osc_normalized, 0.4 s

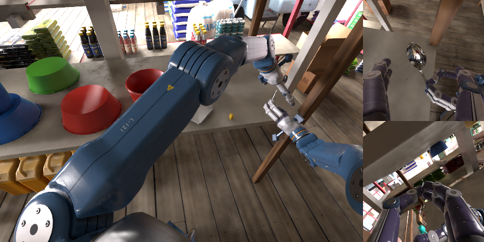R 770 70 800, 59 81 2, -72 51 47, 0, tips 0 -9 144, 12 7 146, -12 6 146. L 811 69 845, 46 -41 -79, -62 -78 4, 126, tips 0 75 146, 12 -74 147, -12 -74 147. Camera 139 47 1289, 53 40 -75, 59 -81 -1

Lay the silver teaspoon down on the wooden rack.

[-0.002, 0.001, 0.002, 0.000, 0.000, 0.000, 1.00, 0.000, 0.000, 0.000, 0.000, 0.000, 0.000, 0.000, 0.000, 0.000, -0.188, 0.244, 0.213, 0.089, 0.007, -0.072, -1.00, 0.000, 0.000, 0.000, 0.000, 0.000, 0.000, 0.000, 0.000, 0.000]
